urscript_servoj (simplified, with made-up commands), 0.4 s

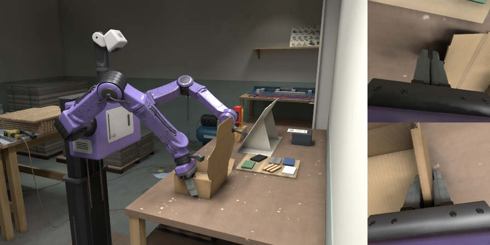R joints 130 7 32 105 91 38 72, 535 -81 24, 37 1 -93, 1 -100 -1, 20. L joints 123 46 34 89 99 71 3, 543 327 31, 0 -5 -100, -1 -100 5, 7. Torso joints 732. Base. Camera 972 -1110 574, -41 88 -23, 91 42 -1
right: servoj([2.2701, 0.1171, 0.5582, 1.8312, 1.5896, 0.6545, 1.2604])
right: rq_move(200)
left: servoj([2.1521, 0.8056, 0.5910, 1.5611, 1.7331, 1.2446, 0.0603])
left: rq_move(237)
set_torso([0.732])
set_base([0.000, 0.000, 0.0000])

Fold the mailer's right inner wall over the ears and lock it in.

right: servoj([2.2636, 0.0803, 0.5279, 1.8302, 1.5229, 0.6126, 1.3653])
left: servoj([2.1336, 0.7902, 0.6000, 1.5330, 1.7437, 1.2484, 0.0484])
left: rq_move(232)
set_base([0.000, 0.000, 0.0001])
